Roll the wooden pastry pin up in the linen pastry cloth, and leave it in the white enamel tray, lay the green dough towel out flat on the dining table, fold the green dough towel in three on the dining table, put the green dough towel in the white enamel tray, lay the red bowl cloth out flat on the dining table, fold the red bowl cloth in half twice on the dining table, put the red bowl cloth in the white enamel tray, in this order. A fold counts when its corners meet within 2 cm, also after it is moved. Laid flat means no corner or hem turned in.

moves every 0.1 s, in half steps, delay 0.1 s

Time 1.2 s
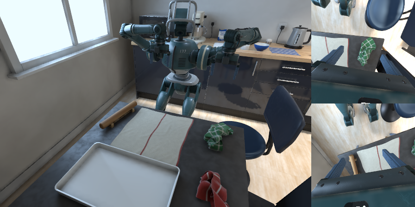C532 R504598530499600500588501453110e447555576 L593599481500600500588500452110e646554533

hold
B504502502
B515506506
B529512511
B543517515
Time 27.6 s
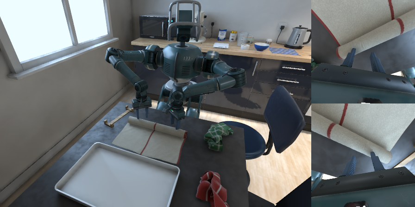C532 R477664471499600499405499470044e430582523 L526665450500600499454501589044e598588452

R478514452 L482512457
R477514449 L481512456
R479514450 L482510457
R478510452 L482508457
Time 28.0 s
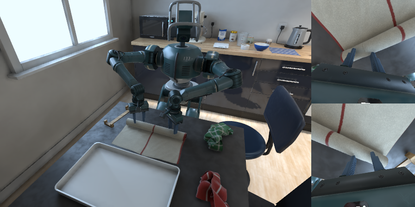C532 R473664461499600500405499470043e433585519 L522665441500600499454501589044e593589452

R481502458 L486500463
R485490472 L492488477
R501480507 L504478509
R517474541 L516474538
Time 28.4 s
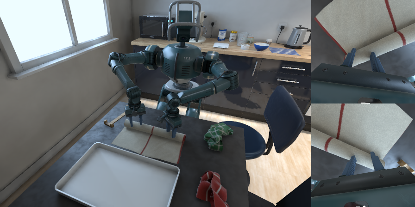C532 R470663453501600501405501469044e436587516 L519664434500600501454499589044e590591452

R523482555e482472525 L521482550
R520494547e487478520 L518492543
R511500526 L509498525
R503500511
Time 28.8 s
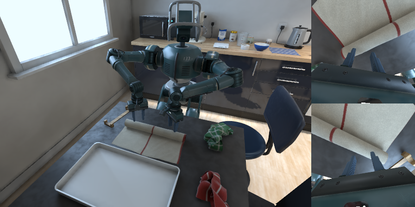C532 R474660462500600500405500470043e433582520 L523660442500600500454500589044e595587452

hold
R500500500 L500502500
hold
hold
R503510504 L502508505
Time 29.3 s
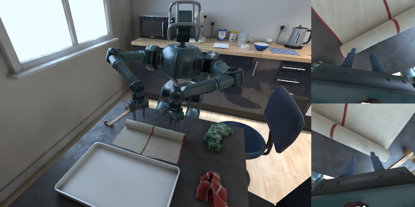C532 R474659463500600500405500470043e432582521 L523660443500600500454500589044e596587452

R504518509 L504518509
R502528508 L503528506
R498528499 L498530499
R493520483 L492520482
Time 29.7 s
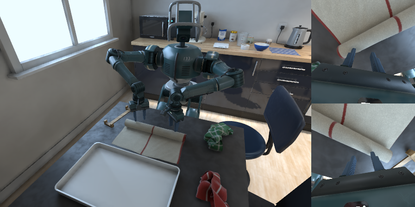C532 R475663465500600500405500469043e432583521 L524664444500600500454500589044e596589452

R487514468 L487510468
R482514457 L482510457
R480514453 L480510453
R478514452 L481512451
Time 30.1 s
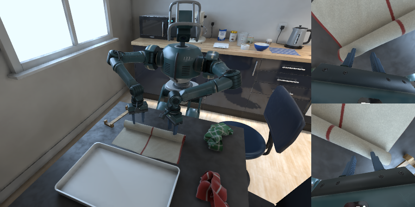C532 R472664459499600499405499470043e434585518 L521665439500600499454501589044e593590452

R478514452 L481512451
R478514452 L481510451
R478512452 L481510451
R480502460 L483500459
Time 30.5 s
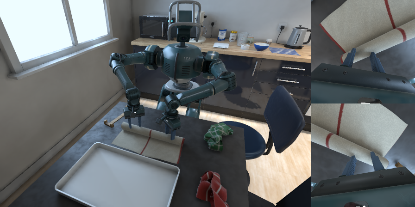C532 R468663449500600500405500470044e438588514 L517665429500600500454500589044e587593452

R486490475 L489488474
R502482510 L502478508e506478501
R519474542 L517474541
R523482555 L523482555
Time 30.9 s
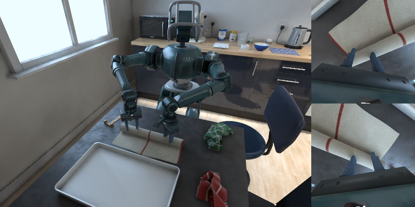C532 R466662444501600501405501470043e440589512 L515663424500600501454499589044e583592452

R520492547 L521494550
R510500528 L511498526
L503500511
hold
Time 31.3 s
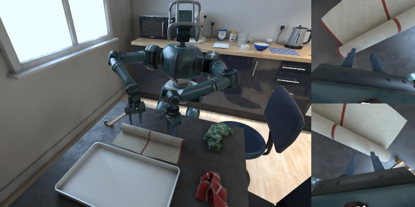C532 R470659453500600500405500469043e435585517 L519660433500600500454500589044e590589452

hold
R502500501
R504500502 L502500501
R504500505 L504500505 B502499500
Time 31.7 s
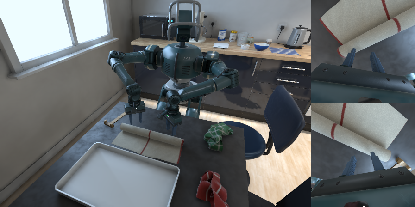C532 R470659454500600500405500470043e435585517 L519660434500600500454500589044e590589452

R504500509 L504500509 B505499500
R505500512 L505500512 B507499500
R508502515 L508502515 B509499500
R510500519e496490507 L511500517 B511499501
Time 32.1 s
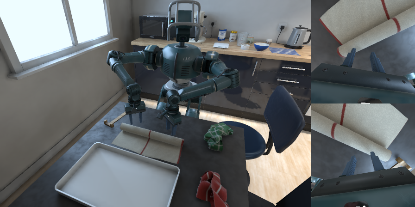C532 R470659454500600500405500470043e434585516 L519660434500600500454500589044e590588451

R512500520e495488509 L511500522 B512498501
R513500523e496490507 L513500523 B513498501
R515500528 L514500525 B515498500
R515500528500502500500 L515500526 B516498500
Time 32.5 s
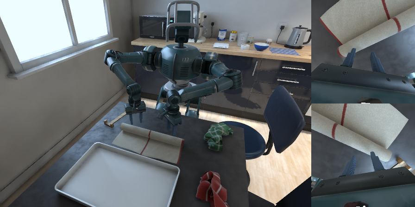C532 R470659454500600500405500469043e430583513 L519660434500600500454500589044e591587447

R515500526 L515502526 B516498501
R516502529 L514500530 B516498501
R516500529 L515500528 B516498501
R515500528 L515500528 B516498501
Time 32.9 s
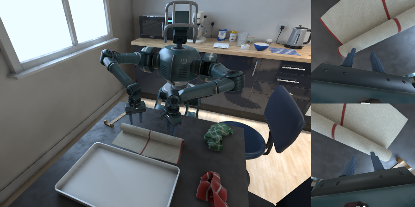C532 R470659454500600500405500470043e426581509 L519660434500600500453500588044e592587441

R515500528 L515500528 B516498501
R515500526 L515500526 B515498500
R515500524 L515502524500502500500e514490503 B514498500
R513500523 L513502523 B513498501
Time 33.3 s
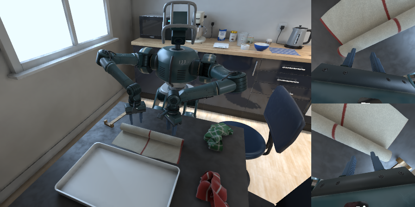C532 R470659454500600500405500470043e421580505 L519660434500600500453500588044e592586436

R511500522 L509500521 B512498501
R509500516 L507500517 B510498500
R507500513 L507500513 B508499500
R506500510 L506500510 B506499500
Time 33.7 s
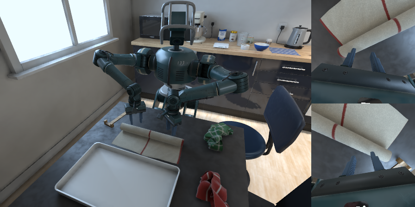C532 R470659454500600500405500469043e418579501 L519660434500600500454500589044e591585432

R505500507 L505500507 B504500500
hold
hold
R503508506 L502508505
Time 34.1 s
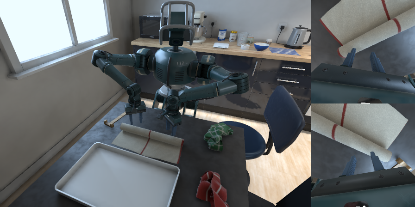C532 R470660453500600500405500470043e417579500 L519660433500600500454500589044e591584431

R503518511 L504518509
R502528510 L503528506
R499530502 L501530498
R492520485 L493522483
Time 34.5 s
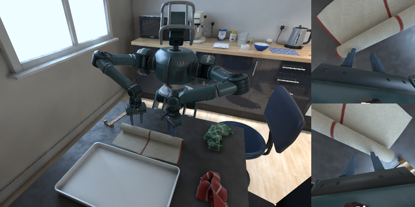C532 R471663455500600500405500470043e417581500 L520664435500600500454500589044e592586430

R487514468 L486514470
R482514457 L481512458
R480514453 L481512454
R480514453 L481512451
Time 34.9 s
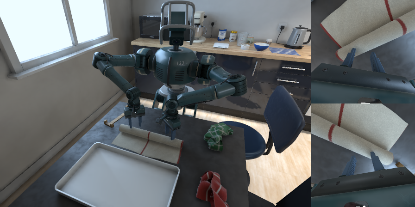C532 R468664449499600499405499470044e418582498 L517665429500600498454501589044e589587430

R478514452 L481512451
R478512452 L480510453
R478512452 L481510451
R481504458 L481502458
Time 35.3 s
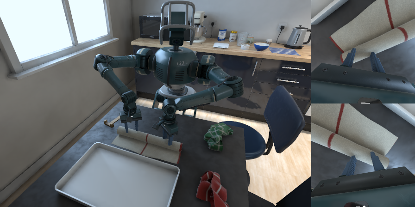C532 R465663439500600499405500469044e420585495 L513665419499600500454500589044e585589429

R485494472 L487492473
R501484507 L502484508
R517478541e488472518 L517476541e522474505
R523480555e486470522 L523480555
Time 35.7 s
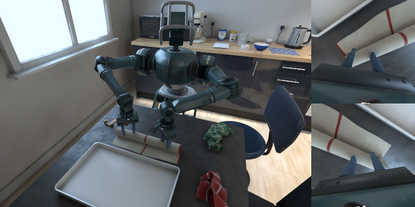C532 R462662435501600500405501470043e421585494 L511663414500600500454500589044e583589429

R519490549 L520492547
R510500528 L513500527
R504502509 L504500509
hold
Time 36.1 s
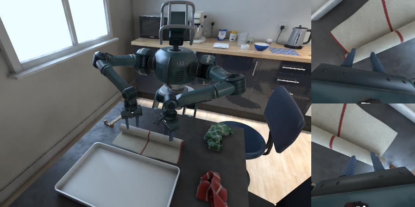C532 R466659444500600500405500470043e419581497 L515660424500600500454500589044e588586430

hold
hold
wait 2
L498502499
hold
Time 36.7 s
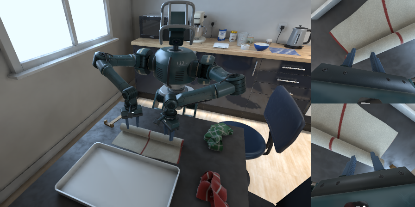C532 R466659444500600500405500470043e419581497 L515660424500600500454500589044e588586430

hold
hold
R509500521500500500512 L508500518500500500512
R517502541 L518502539
R523510555 L523510555
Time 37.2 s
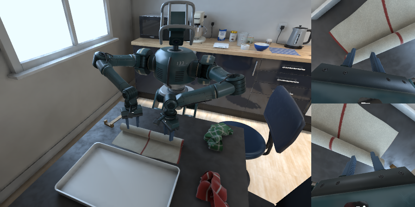C532 R467660445500600500405500470044e419581498 L516661425500600500454500589044e588586430

R524518553 L523518555
R515526535 L515526535
R504528509 L502528508
R492520482 L492520482
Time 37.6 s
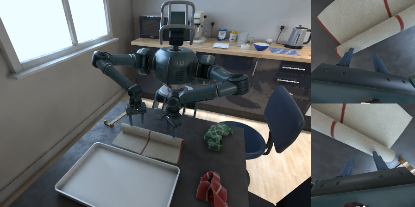C532 R471663455500600499405499470055e417581500 L520664435500600500454500589056e592586430

R484514466 L487514466
R481514456 L481514454
R478514452 L481512451
R477514449e514512482 L479512450
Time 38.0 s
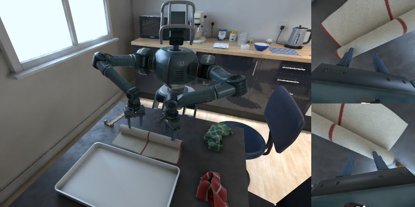C532 R469664449499600499405498470055e418582498 L517665429500600498454501589056e589588430

R477514449 L478512448e474506498
R478512452 L479508450e474506498
R477510449 L479510446
R475514446 L477512445
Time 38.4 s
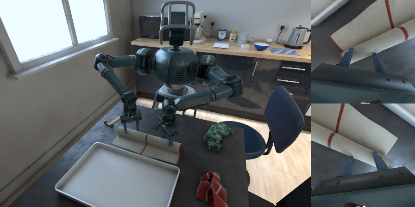C532 R464664439500600500405500469056e421584494 L513665419500600500454500589056e584589429

R475514448 L478512448
R481502463 L486500463
R492486485 L494486486
R507480524 L510480524
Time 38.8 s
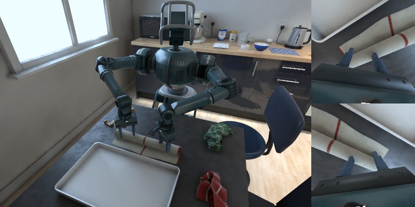C532 R460663429501600500405501470056e424587491 L509664409499600501454499589056e579591429

R524478558 L524478558
R528488567 L529488565
R522496552 L522496552
R512500529 L512500529
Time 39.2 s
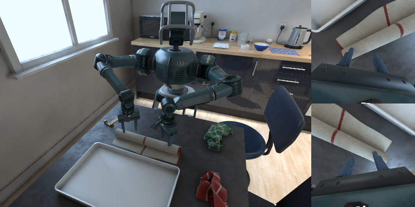C532 R464659438500600500405500470055e420583495 L513660418500600500454500589056e585587429

L503500511
hold
hold
hold
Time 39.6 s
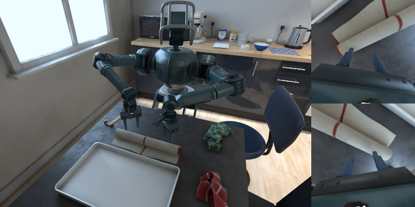C532 R465659442500600500405500470055e419582497 L514660421500600500454500589056e587587430

R501510498500500500488 L499510497500500500488
R499520497 L498518495
R497528496 L498528495
R497528494 L498528495
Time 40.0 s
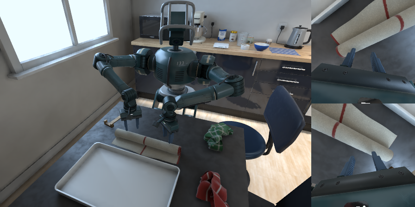C532 R465661442500600500405500470046e420583496 L514662421500600500454500589044e586588429

R492520482 L493520483
R487516468 L487516468
R481516458 L482516457
R479514455 L481514454
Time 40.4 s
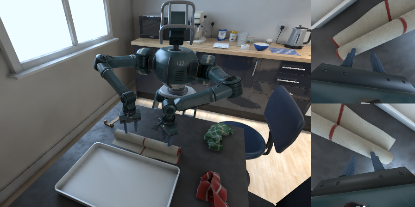C532 R464663438499600499405499470044e421585494 L512664417500600498454501589044e584589429

R480514453 L481514454
R478514452e520516479 L481514451
R478512452e523514478 L480512453
R478512452 L480510453e465508502
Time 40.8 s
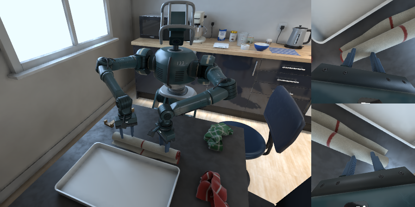C532 R460663428500600499405500470043e424587490 L508665407500600499454501589044e578592429

R482502461 L483502459
R487492473 L489490474
R502482508 L504480509
R517476541 L517474541
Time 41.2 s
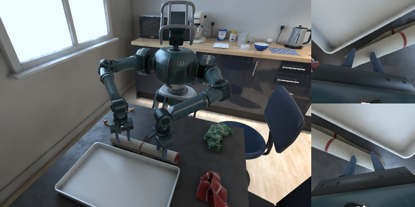C532 R456663420501600500405501470044e428589487 L505664399500600501454499589044e572593429

R523480555 L524482553
R519492549 L520494547
R510498528 L512500529
R504500509
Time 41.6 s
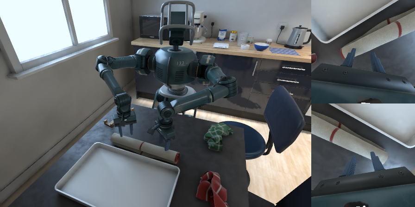C532 R460659429500600500405500470043e424584492 L509660408500600499454500589044e580589429

hold
hold
hold
hold
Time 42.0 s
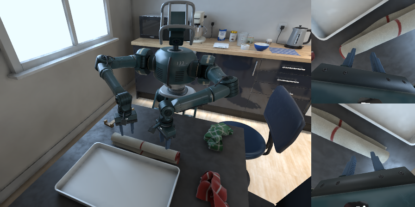C532 R461659430500600500405500470043e423584492 L509660410500600500454500589044e580588429

hold
L500500500
hold
hold
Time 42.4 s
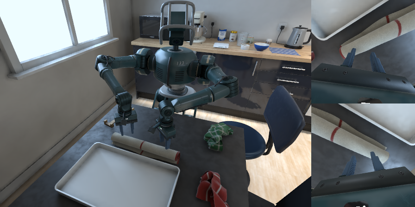C532 R461659430500600500405500470043e423584492 L509660410500600500454500589044e580588429

hold
hold
R503506511 L504506509
R508512520 L508512518
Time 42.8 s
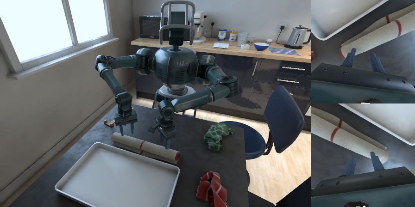C532 R461659430500600500405500470043e423584492 L509660410500600500454500589044e580588429

R508522520 L508524518
R504530509 L504530509
R497526494 L497526494
R491514479 L491512479
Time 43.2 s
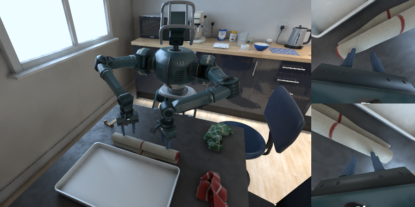C532 R462662433500600500405500470043e422585493 L511664413500600500454500589044e582590429

R486512467 L486512467
R486508463 L486508463
R489494474 L489494474
R496480491 L496478491
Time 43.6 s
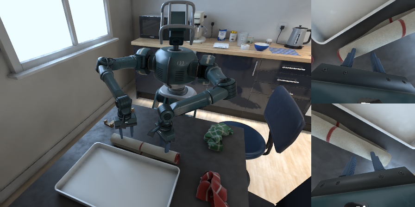C532 R459663427499600499405499470043e425587490 L508665407500600499454501589044e578591429

R505474512 L503474511
R510480524 L510480524
R508492520 L508492520
L502496508
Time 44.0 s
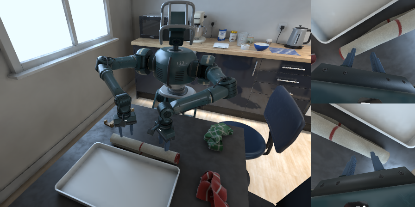C532 R460659429500600500405500470043e424585491 L509661408500600500454500589044e579589429

hold
R500500500
hold
hold
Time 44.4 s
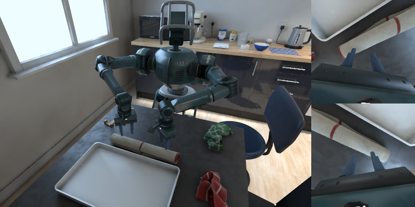C532 R460659430500600500405500470043e423585492 L509660409500600500454500589044e580589429

hold
hold
hold
hold
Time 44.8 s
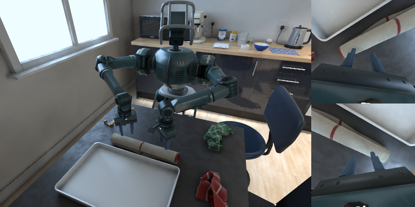C532 R460659430500600500405500470043e423585492 L509660409500600500454500589044e580589429

hold
R501500498500492500524 L501500498500508500524
R499500497500482500500 L500500496500518500500
R496500495500468500500 L501500494500532500500
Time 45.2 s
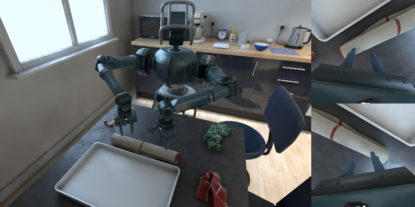C532 R460659430500600500405500468047e423585492 L509660409500600500456500590048e580589429

R494500494500454500500 L499500493500548500500
R492500494500442500500 L500500491500558500500e496500500
R493500492500436500500e500504500 L499500488500562500500
R491500491500436500500e505500496 L499500488500564500500
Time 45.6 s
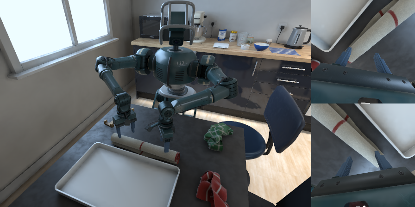C532 R459659428500600500420500440067e423586492 L509660408500600500485500599068e580590429

R493502492500438500500e502506496 L500502491500562500500
R494508494500448500500e498512499 L500510491498552499500
R496518495500462500500e498516499 L499518493498540499500
R496530498500478500500e504514493 L500530496500524500500
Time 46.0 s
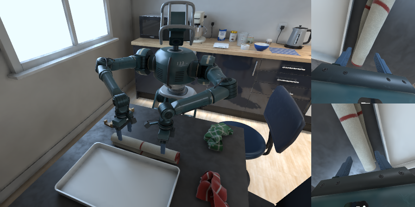C532 R458660427500600500452500412067e423588491 L509661405500600500528500596068e579591429

R498540499500490500500e503516495 L499538497
R500542500e503518495 L500542500500502500500
R500538500e504520493 L500538500
R500526500e503514495 L500528500
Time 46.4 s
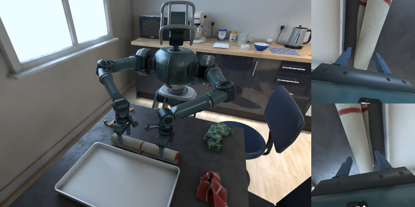C532 R457666427500600500462500408067e424591490 L509667405500600500538500592068e578595429

R500518500500500500460e501510498 L500516500500500500460
R500508500500500500460e501506498 L500508500500500500460
R500502500500500500460e500502500 L500502500500500500460
R500500500500500500460 L500500500500500500460
